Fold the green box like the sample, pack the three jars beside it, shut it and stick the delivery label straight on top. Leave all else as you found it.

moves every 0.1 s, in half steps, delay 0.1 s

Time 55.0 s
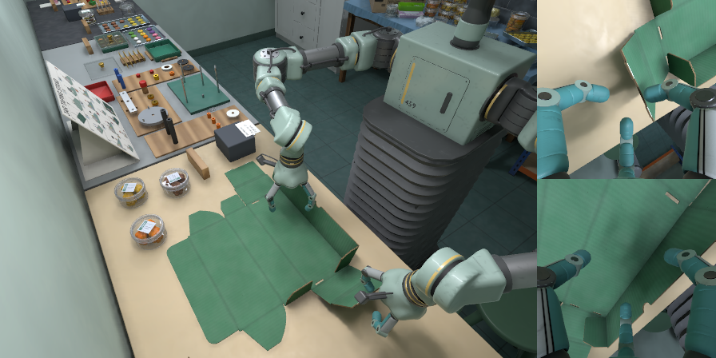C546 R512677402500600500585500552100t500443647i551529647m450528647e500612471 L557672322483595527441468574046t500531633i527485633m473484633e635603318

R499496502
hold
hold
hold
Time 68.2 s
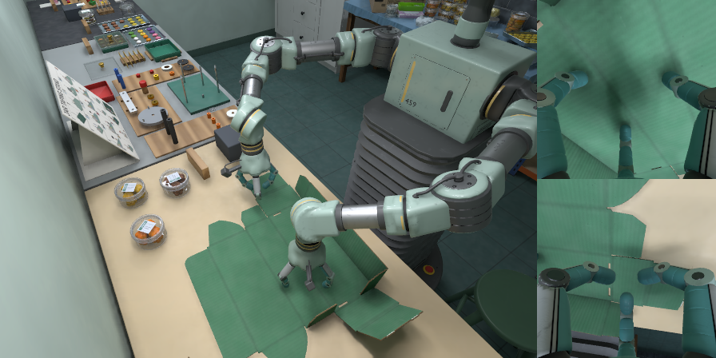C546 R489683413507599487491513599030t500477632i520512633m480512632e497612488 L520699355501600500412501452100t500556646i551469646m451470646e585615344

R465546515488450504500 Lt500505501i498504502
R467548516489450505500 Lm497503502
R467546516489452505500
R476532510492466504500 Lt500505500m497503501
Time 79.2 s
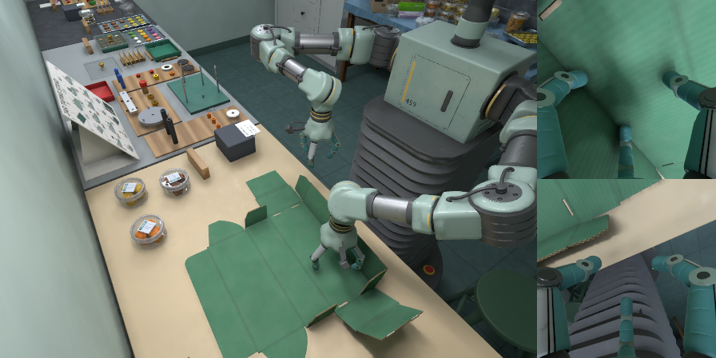C546 R535675443499600500540500592070t500457646i537522645m463521645e497609501 L541699367500600501412501452101t500557647i551469646m450470646e596611334

R490574490
R485588490 Li497505502m498503502
R473578486 Lt500504500
R457558482 Li497506502m498504501
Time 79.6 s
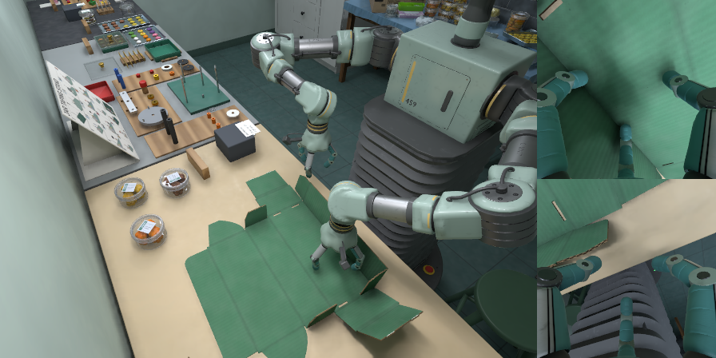C546 R533688442501600500540500592070t500457646i537522645m463521645e497617501 L541699367501600501412501452100t500557647i551470646m451470647e596611334

R440534475
R429518469t500499500 Lm497503501
R436508455 Li496505501m497503501
R453502438 Li496505501
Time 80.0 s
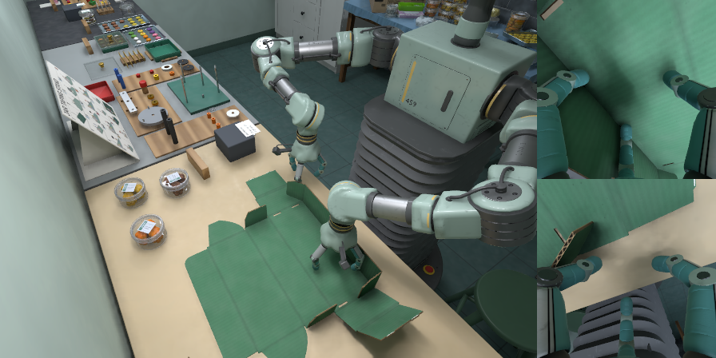C546 R524692438501600500540500592069t500458645i537522645m463521645e497618501 L541699367501600501412501452100t500558647i551471647m450471647e596611334

R484500422
R510498416t500498500 Lt500504500
R534498424
R553498439 Li495505501m496503500
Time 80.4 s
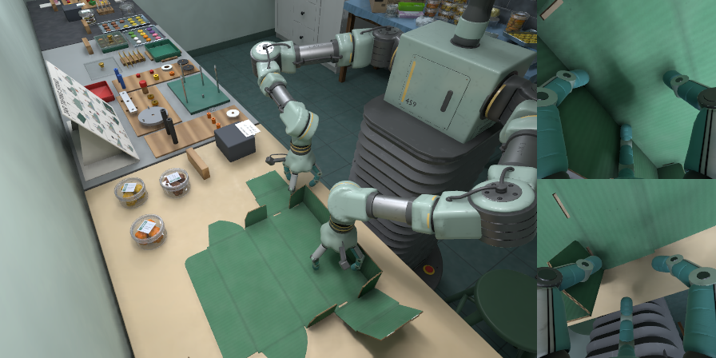C546 R521692427501600500540500592070t500457645i537522645m463521645e497619493 L541699367501600501412501452100t500558647i551471647m450471647e596611334

R565500460
R571500479
R562500492
R540498499 L503534500501500498500
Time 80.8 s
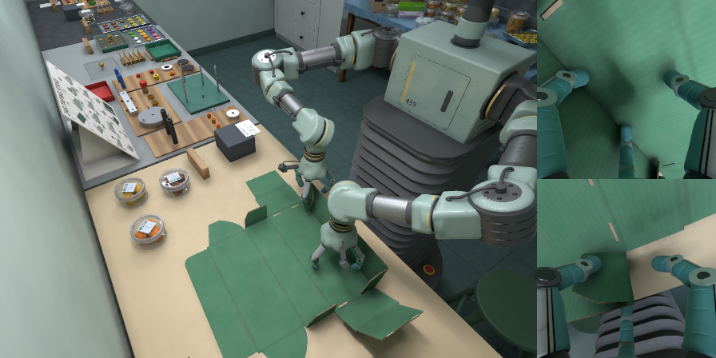C546 R531692421500600500540500592070t500456645i537522645m463521645e498620482 L541699367501600500412501452100t500558646i551471646m450471646e596611334

hold
Rt500501500
R490494493 Lm496503501
R468484483 Li494505502
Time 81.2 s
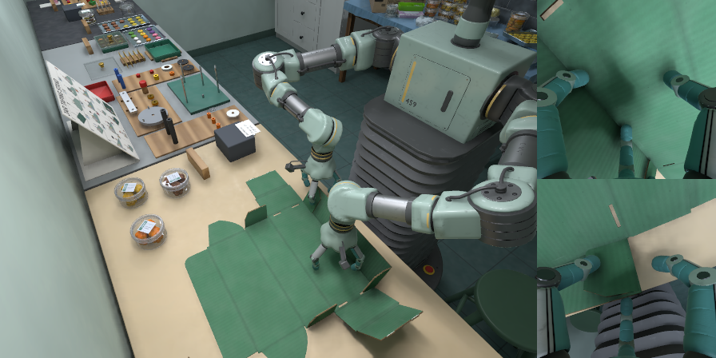C546 R535692421500600500540500592071t500455646i537522645m463521645e499621479 L541699367501600500412501452100t500558646i551471646m450471646e596611335

R448474470t500502500
R435470464
R432470462
R435472464
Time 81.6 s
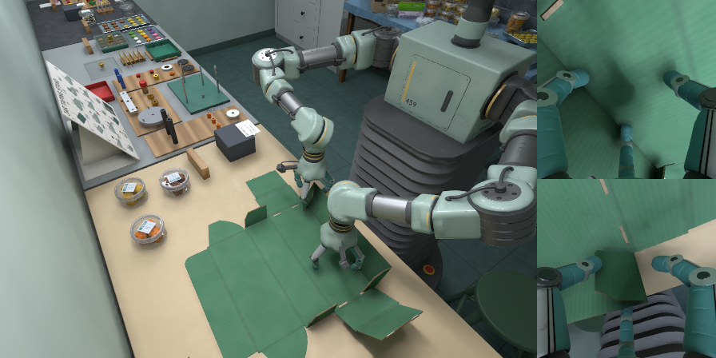C546 R527688417501600500540500592070t500457646i537522645m463521645e498618479 L541699367501600500412501452100t500558646i551471647m450471646e595611335

R449456471 Lm496503502
R472422485
R492412494m501498500
R500432500m502498500 Li494505501
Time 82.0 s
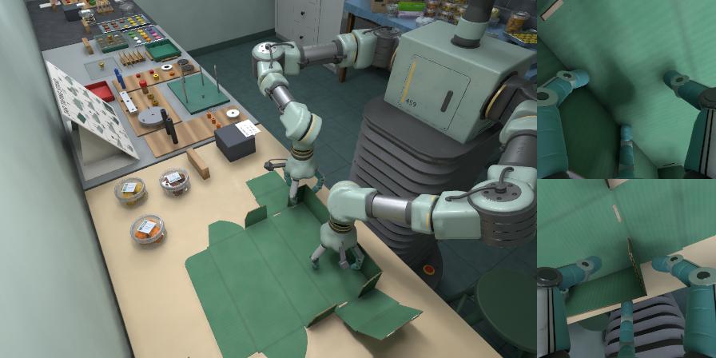C546 R520680412501600500540500592071t500457646i537522645m462523645e498613478 L541699367501600501412502452100t500558646i551471647m450471647e596611335

Rm501499500 Lt500504501
hold
Li493505501
Lm495502500
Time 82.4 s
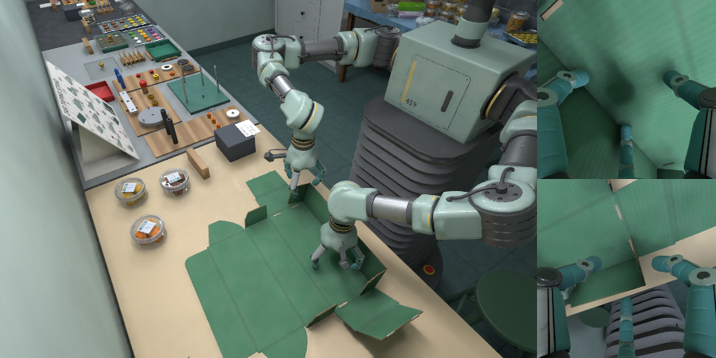C546 R520674413501600500540500592070t500457646i537522645m463521645e498607479 L541699367501600501412501452100t500558647i551471647m450471647e596611334

hold
Lt500505500
R498500499
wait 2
R474500523498486499500t500505494i492495490m507496490 L501536506i493506501
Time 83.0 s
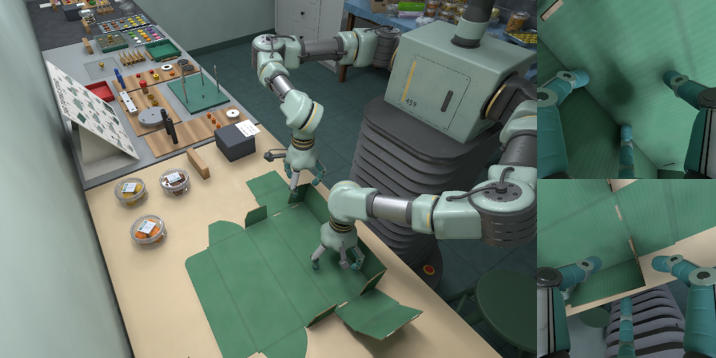C546 R520674413501600500540500592070t500457646i537522645m463521645e498607479 L541699367501600500412501452100t500558647i551471647m450471647e596611334

R449498545494472498500t500510490i490494488m510494488 L499536509
R429496562491460496500t500511491i495497497m505497497 L498538510
R426494567489456495500t500511496i490494498m510494498
R427494569488454496500t500498500i498499497m502499497 Lt500505500
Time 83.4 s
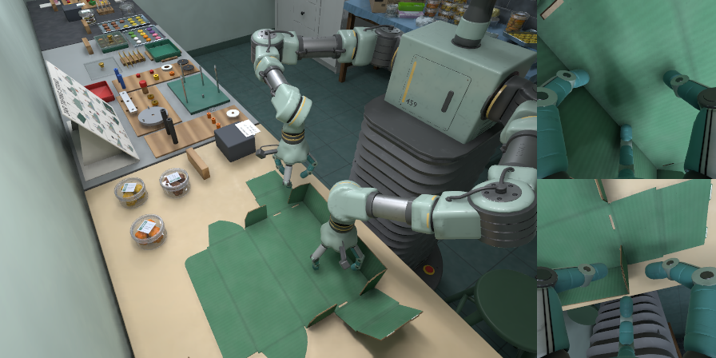C546 R512674420502600496523503597047t500470636i528516638m472516638e497606491 L541699367501600500413501452100t500558647i552471646m451471646e595611335

R431494566488454496500t500496500i499500495m500500495 Li491505502
R438500567487454498500t500497497i502501496m498502496
R445508567487454498500t500502496i502501499 Lm493503501
R454524568488454499500 Lt500504500i489505501
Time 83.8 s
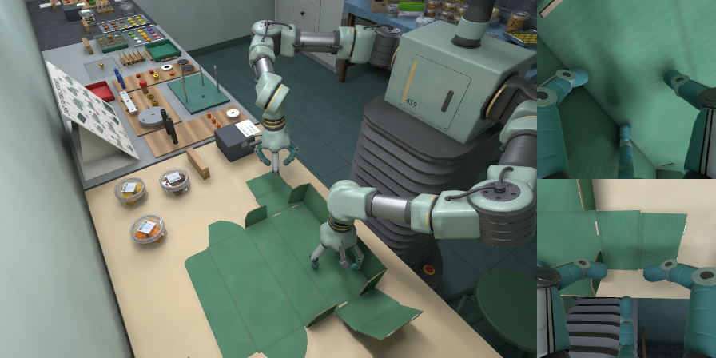C546 R503673430505599491501509600047t500467635i526515633m473516633e497606503 L541699367501600500413501451101t500559647i553471647m452470646e595611335

R462540571487454501500 Lm492503501
R470560574489454502500 Li488505501
R476574579489454502500 Lm491503501
R482586581490454503500 Lt500503500
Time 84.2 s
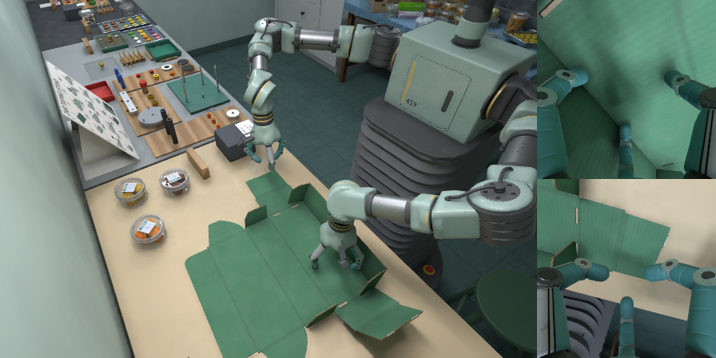C546 R496681442508599485473516595046t500469633i527516633m474516632e500611519 L541699367501600500412501452101t500559646i552471647m452471646e595611335

R483588579490456503500 Li487505501
R490582559490466503500 Lm490504501
R495574535 Li486505501
R500568510497490500500e501526498 Lm489504501
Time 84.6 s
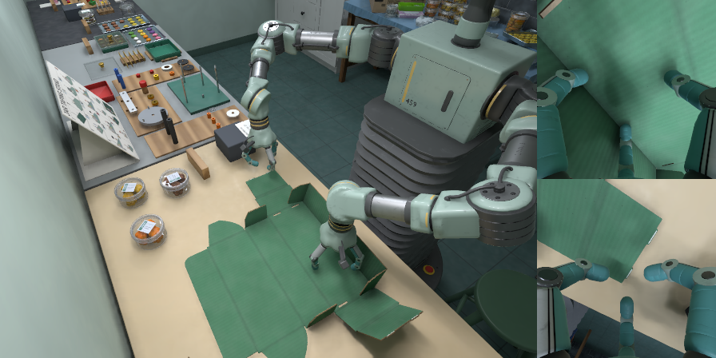C546 R495695453510598482454521587046t500469633i527516633m474516632e503617529 L541699367501600501412501452101t500559646i552471647m451471646e595611335

R503562495
R511544478 Li485505501
R517524468 Lt500502500i485505500
R516508470 Lm488504500
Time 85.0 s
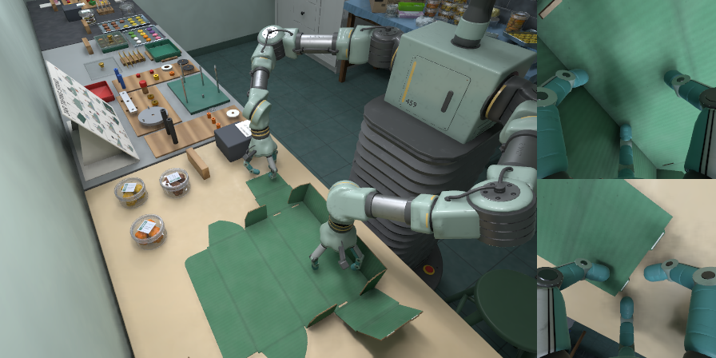C546 R496702451510598482453521586046t500469633i527515633m474516632e502620527 L541699367501600501412502452101t500559646i552471647m451471646e595611335

Li484505500
Rm499498501 Lt500502501
Ri501497501
Ri501496501m499496501 Li489504501m492503501
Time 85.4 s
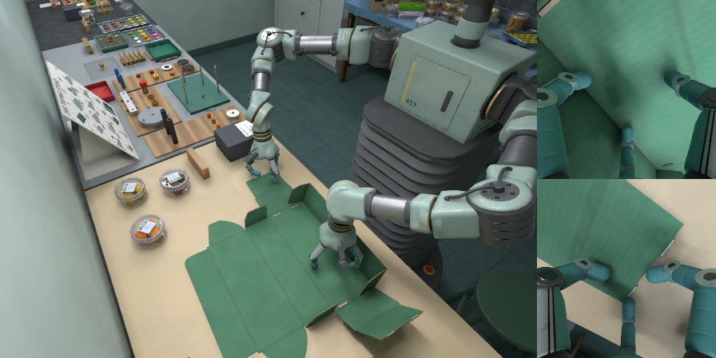C546 R497702449510598482453520586047t500469633i526518632m474519632e501620524 L540699367501600500413501452100t500558646i547472646m446472646e595611335

Ri501495501m499495501 Lt500502501i491504502m494503501
R505500493 Li492504502m496502501
R506494492500500500500i501494501m498494501 Li493504502m497502501
R504488491502500501500i501494501m498494501 Lm498502501
R505482489i501493501m498493501 Li494503502m499502502
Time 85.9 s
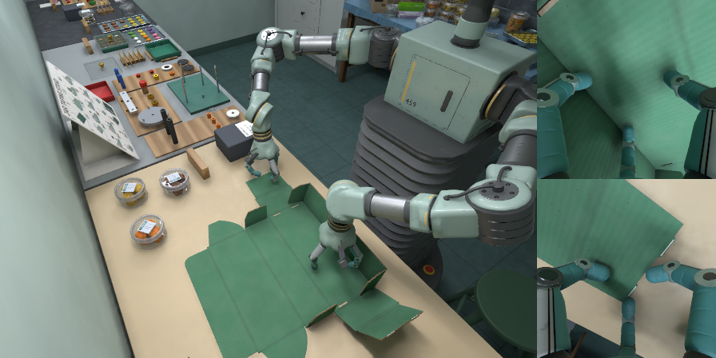C546 R497702449510598483453520586047t500469633i526518633m474518633e501620524 L540699368501600500413501451100t500558647i547472646m445472646e595611335

R506476487503498502500i501493500m498493500 Li494503502m499502502
R508468486508498503500i501492499m498492499 Li495503502m500501502
R511462481511498505500 Lm500501501
R513456475514500508500i502491498m498491498 Li495503502m500501501
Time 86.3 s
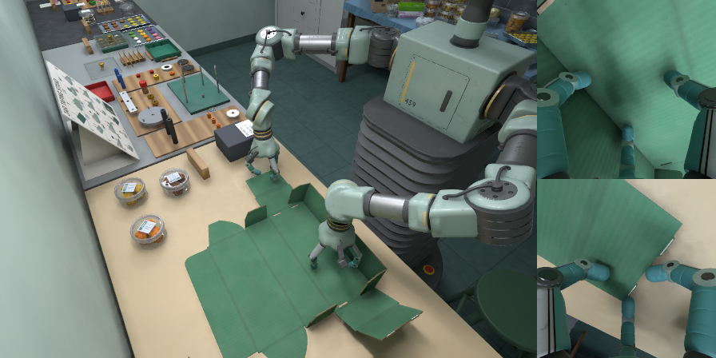C546 R497700449509598485453517586047t500469633i526518634m473518634e501618523 L540699368501600501413501451101t500559647i548471647m447472647e595611335

R516454470517500510500 L508538503
R521456463521498512500m498491499 Lm501501500
R523458457524498512500i502491499m498490499 Lt500501500i495503501
R526464452524498512500i502490499
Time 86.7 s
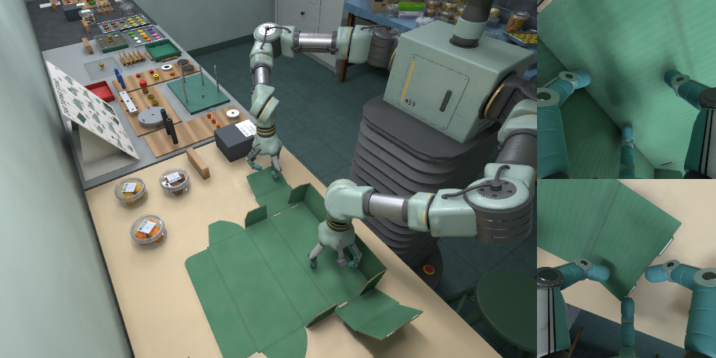C546 R498692447503600495452505588047t500469633i527517632m473517632e498612514 L540699368501600500413501451101t500559647i549472647m448472647e595611335

R519474467513500506500 L507538500t500500501i495502501m501500501
R502488497493500495500m499490500 L510536497m502500501
R486506527474500484500i502492501m499492501 L511536495i496502501
R474522548463500479500 L512536494t500499500m503500501
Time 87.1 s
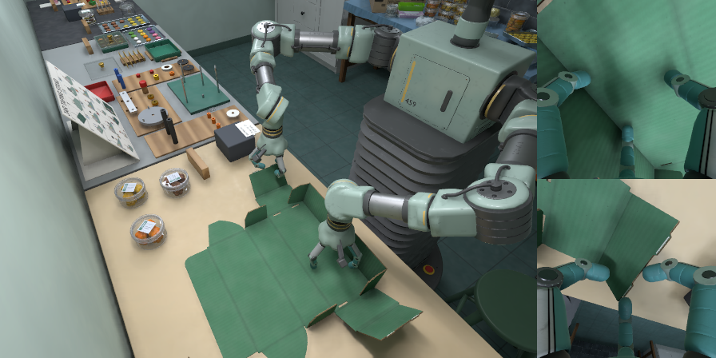C546 R500687443499600502452498588044t500469633i527512631m473512631e498609509 L540699368501600500413501452101t500559647i549471647m447472646e594611335

R467536547459500478500i503496502m497496502 L513536492m504500501
R461548534461500480500i501502502m500502502 Li497503502
R458558517464500482500i499507501m501507501 Li498503502m505500502
R457564506465500483500i498508500m502508500 Lm506499501
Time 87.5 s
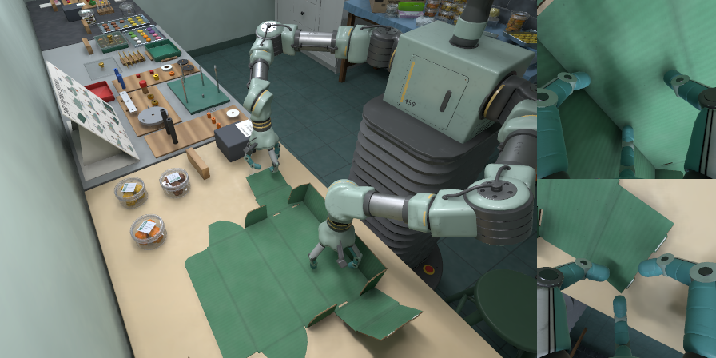C546 R496692449511598482453521586045t500469633i529507633m471507633e502616526 L540699368501600500412501452101t500559647i548471646m447472646e595611335

R462554502470502486500 Li499503502m507499502
R474534502 Li500503502m508499501
R494514491 Lt500499500m509499501
R512504472 Li501503502
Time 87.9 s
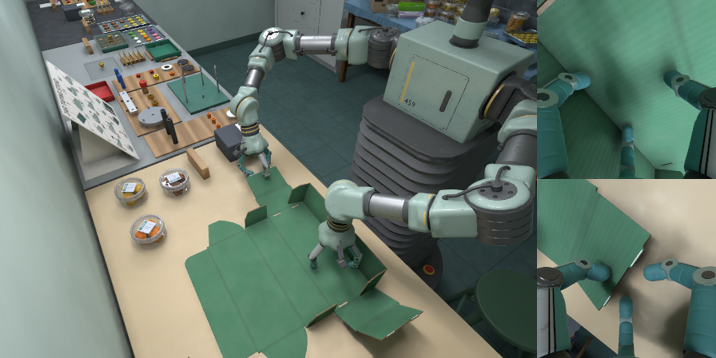C546 R490701450519592466456539581046t500469633i527515633m473515633e504623531 L540699368501600500412501452101t500558646i548470646m446471646e595611335

R524498456 Li501504502m510499501
R530492448500498500500 Lt500498501
R529476449m500501500 Li502503502m511499501
R524450456e488478475
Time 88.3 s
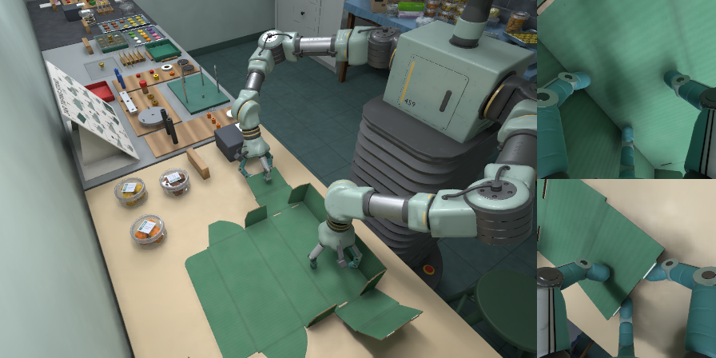C546 R492701445519591464456540580046t500469633i527515633m473515633e503624528 L540699368501600500413501452101t500559646i548471646m447471646e595611335

R523428460502500501500e489464480 Li503504502m510500501
R520416461506500502500
R524416458508500503500 Lm508501501
R527418451509500504500 Li504503501
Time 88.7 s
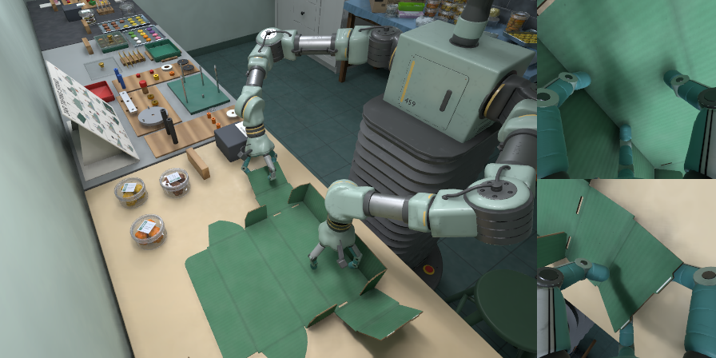C546 R496691438519592466455539580046t500469633i527516633m473516633e501618523 L540699368501600500413501452099t500559647i548471647m451470646e595611335

R531422446509500504500i499500500 Li505503501
R534428438 Lt500497500m507502501
R536436432m500499500
R539444427502500501500 Li506503501
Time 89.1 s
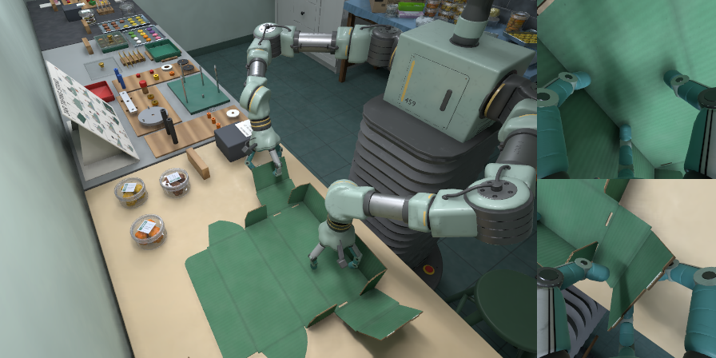C546 R500680431517594469455535582046t500469633i527516633m473516633e499613517 L540699368501600500413501452099t500559647i548471646m451470646e595611335

R543452422502500501500 Lm506502501
R545462419i500499500 Li507503501
R547472416 Lm506503502
R547480413i500498500
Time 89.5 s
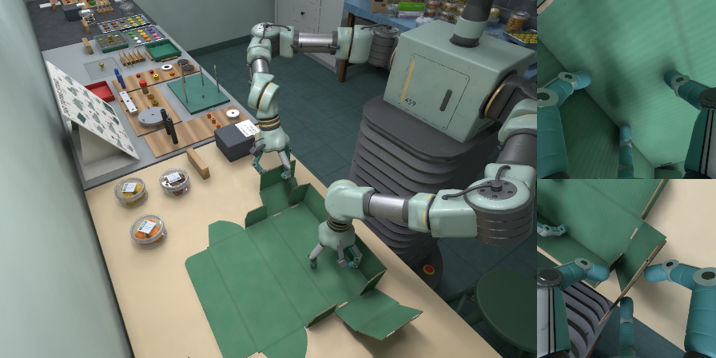C546 R506672419517594470455534582046t500469633i527516633m473516633e497609506 L540699368501600501413501451099t500559646i548471646m451470646e595611335

R540488426 Li508503502m505503502
R527494451 Li508503501
R502500497 Lt500496501i509503501m505503501
R474504548 Lm504503501
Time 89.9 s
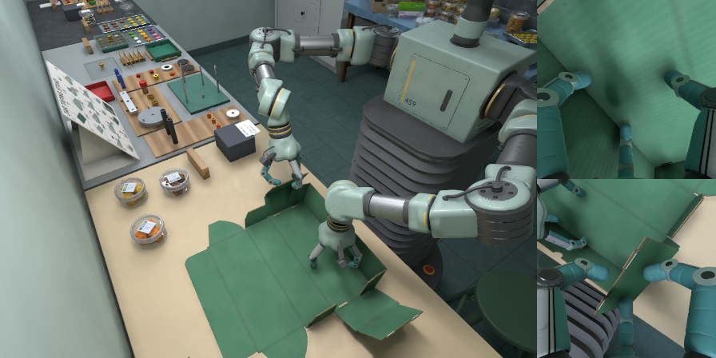C546 R512669408517594471455534582045t500469633i527515633m473515633e497608494 L540699368501600501413502452099t500559646i548471647m451470647e595611335

R453514587
R441524608 Li510502501
R439532614 Lt500495501m504504501
R438534613501502498500i500501500e518510606 Li511502501m503504501e500524500
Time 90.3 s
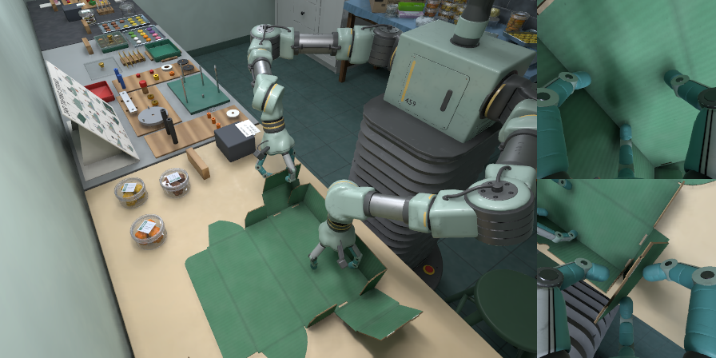C546 R505672420517594470455534582045t500469633i527515633m473515633e498610510 L540699368501600501413501451099t500559647i548472647m451470647e595611335

R438520613504510498500 Lt500495500
R436492614510520497500 Lm503504500
R448474595511522498500 Li512502500m502504500
R468476563508516499500 Lt500494500
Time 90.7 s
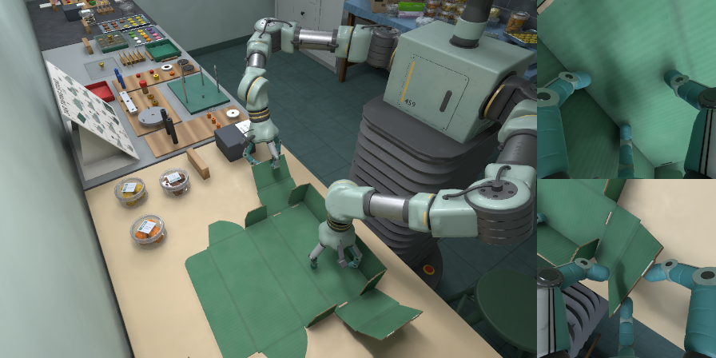C546 R495674439516594471460533586045t500469633i526515633m473515633e501609525 L540699368501600501413502451099t500559647i548472647m451470647e595611335

hold
Li513501500
Lm502505501
Li514501500m501505501
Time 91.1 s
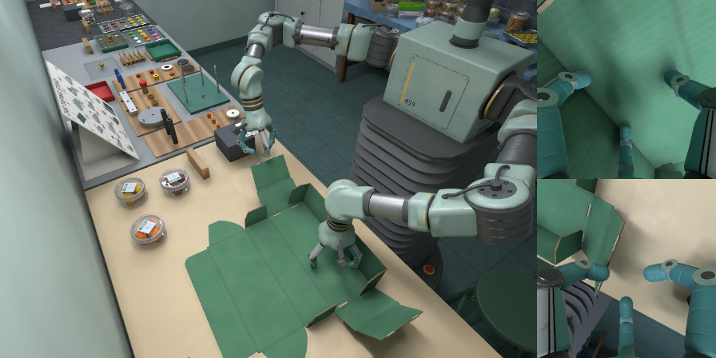C546 R492672445515595473465531588045t500469633i527515633m473515633e502608527 L540699368501600500413501451099t500559646i548471646m451470646e595611335

Lt500494501
Lt500494501
R502496497 Li507501501m501506502
Li504501501
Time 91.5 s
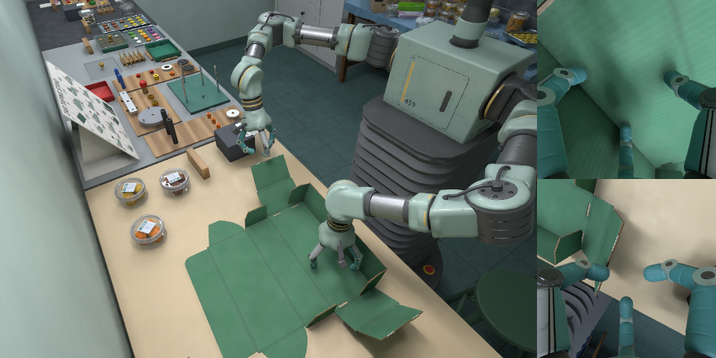C546 R492672445515595473465531588045t500469633i527515633m473515633e502608528 L540699368501600500412501452104t500558647i556471646m450470646e595611335

Li503501501
Li502501501
Li500501501
Li499501501m501506501
Li498501501
R501498496501502498500t500502500i496498500m504498500 Li497501501m501507501
R495492489505514496500t500503500i496497500 Li496501501
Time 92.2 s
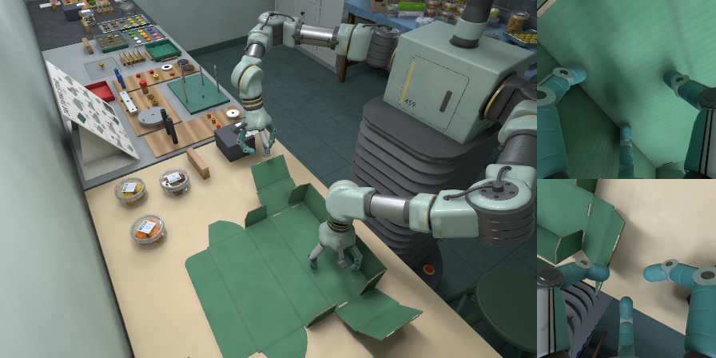C546 R492672445515595473465531588045t500469633i526515633m473515633e502608527 L540699367501600501412501453104t500558647i556471646m450470647e595611335

R490486483509528494500i496497500m505498500 Lt500494500i495501501
R485482477513540495500t500506500i496497500m504498500 Li494501501
R483480476515544493500t500503499i497499499m503498499 Li493501502m502507501
R483478476515546493500t500507497i491495495m509495495 L512536496i492501502
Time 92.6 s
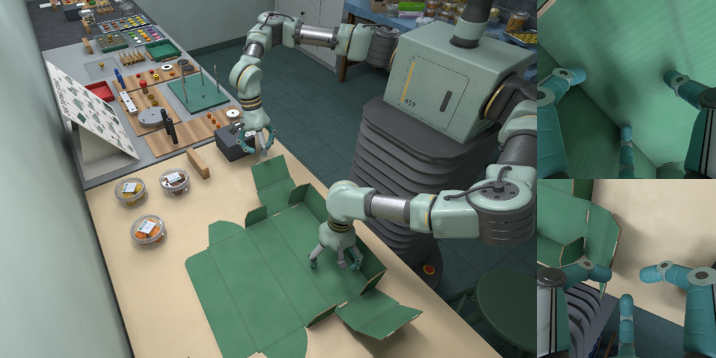C546 R491670443514596475476528593036t500473633i522512633m478513633e501607525 L540699367500600501412501453104t500558646i555471646m449471647e595611335

R483478476515546493500t500500499i498499499m502499499 Li491501502
R483478476513548495500t500504498i493496497m507496497 Li490502502m503507501
R484480474513548495500t500499502i503502503m497502503 Li489502502
R484482474513548495500 Lt500494501i488502502
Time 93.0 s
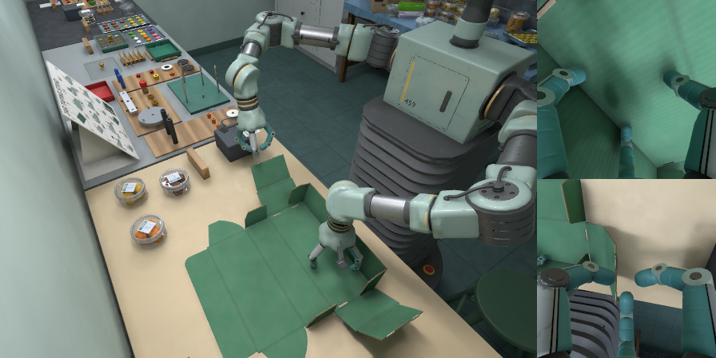C546 R488667439512597480505520598023t500478631i516509630m484509630e499604518 L540699367501600501411501454104t500558646i555470646m449471646e595611335

R485484472512546496500 Lm504507501
R487488469511546495500m498501501 Li487502502
R489492468511546495500 Li486502502
R491496464511548495500 Li485503501m505507501
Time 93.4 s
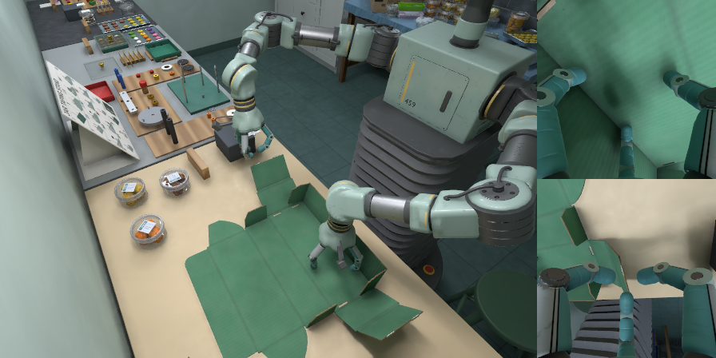C546 R485665435510598483531513594029t500477633i519511633m480512633e498603511 L540699367500600501411501454104t500558647i555470646m448471646e595611335

R495500462511548495500 Li484503501
R497504459508548496500
R498508457508548496500 Li483503501m506507501
R498510457508548496500 Li482503501
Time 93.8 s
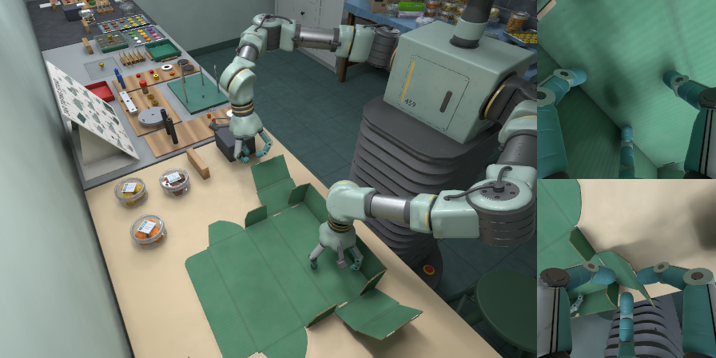C546 R484665429508599486555507583030t500477633i519511633m480512633e497603504 L540699367500600500411501454103t500557647i554470646m448471646e595611335

R500512456508548496500 Lm507507501
R500512456507548497500 Li483503501
R502514455505548496500 Lt500495500m508507501
R502514455505548496500 Li486504501
